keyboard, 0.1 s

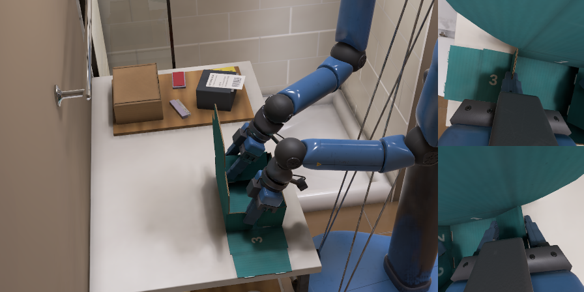R -5 1149 1281, -58 81 -7, -12 0 99, 57. L 43 1163 1098, -43 90 -6, -13 0 99, 2. Base. Camera 2057, -2 64 77, 100 3 0

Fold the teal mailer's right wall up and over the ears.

L> x2
